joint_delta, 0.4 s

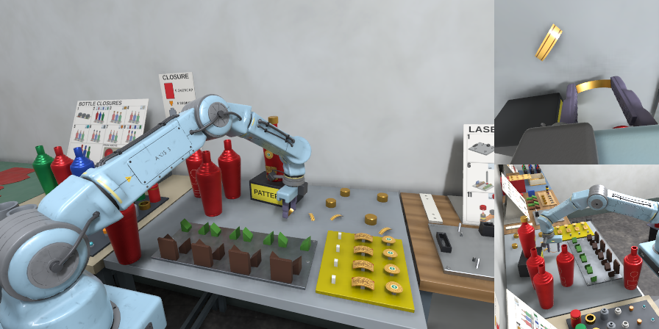R joints 18 66 -17 61 4 67 48, 664 -278 27, 1 6 -100, -97 25 1, 45. Torso joints 496. Base. Camera -195 -452 500, 88 33 -34, 32 -94 -8

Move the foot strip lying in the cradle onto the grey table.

R658572668383553726307491 B500500500
